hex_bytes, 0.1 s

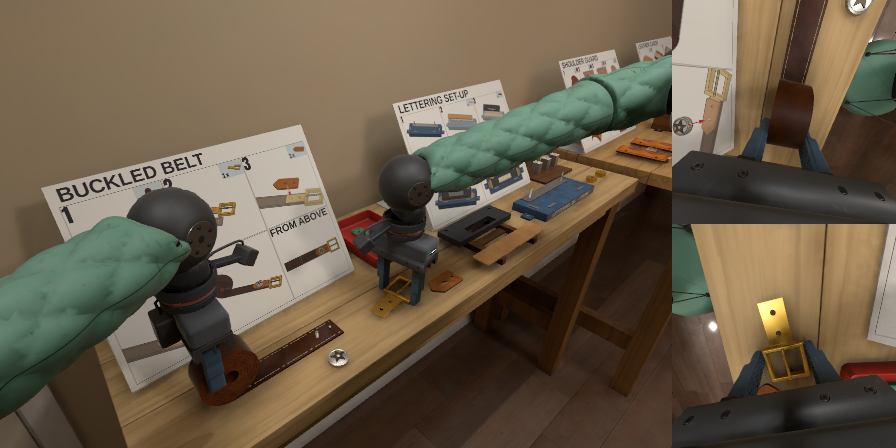R 103 456 556, 0 100 0, -75 0 66, 56. L -175 411 349, 0 100 0, 62 0 -79, 38. Camera 470, -1 50 87, 100 2 0

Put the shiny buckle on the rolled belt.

8088037C1800800800960800800800800800800FFF
